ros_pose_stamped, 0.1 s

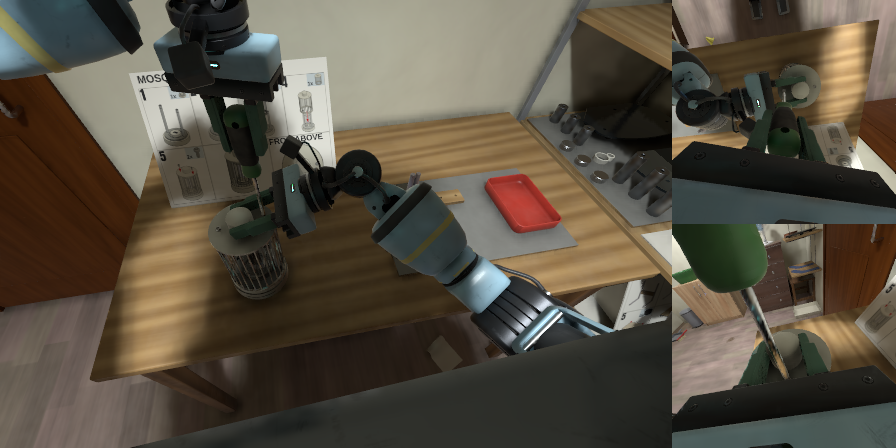R 511 75 946, 1 95 -31, 100 -2 -1, 40. L 512 32 1094, 0 1 -100, 37 93 1, 33. Base. Head -12 52. Camera 173 -16 1337, 60 -13 -79, -21 -98 0
right_pose: {position: {x: 0.5114, y: 0.0747, z: 0.9455}, orientation: {x: -0.579, y: -0.563, z: -0.417, w: 0.416}}
right_gripper: {position: 0.0402}
left_pose: {position: {x: 0.5116, y: 0.0320, z: 1.0937}, orientation: {x: -0.191, y: -0.982, z: -0.006, w: 0.004}}
left_gripper: {position: 0.0325}
base: {forward: 0.0000, left: 0.0000, turn_left: 0.000}
head: {pan: -0.209, tilt: 0.909}

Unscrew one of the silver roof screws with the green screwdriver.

right_pose: {position: {x: 0.5113, y: 0.0748, z: 0.9458}, orientation: {x: -0.578, y: -0.564, z: -0.417, w: 0.416}}
right_gripper: {position: 0.0012}
left_pose: {position: {x: 0.5119, y: 0.0330, z: 1.0877}, orientation: {x: -0.100, y: -0.995, z: -0.006, w: 0.004}}
left_gripper: {position: 0.0002}
base: {forward: -0.0001, left: 0.0000, turn_left: 0.000}
